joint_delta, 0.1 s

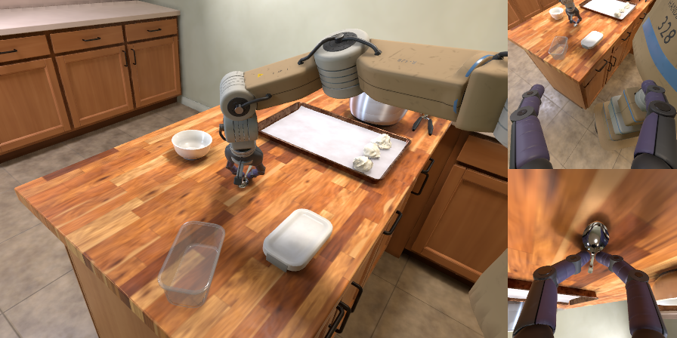R joints 81 65 -109 61 -72 -19 106, 298 -706 17, -15 -48 -87, 95 -30 0, 7, tips 0 -11 146, 0 12 146. L joints 138 47 -130 123 -6 38 -173, 302 72 344, -14 -82 -55, -99 15 3, 126, tips 0 75 146, 0 -74 147. Torso joints 604. Camera 406 3 526, -15 -81 -56, -99 13 7

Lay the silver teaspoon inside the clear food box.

R500500500500500500500493t500505500i500495500
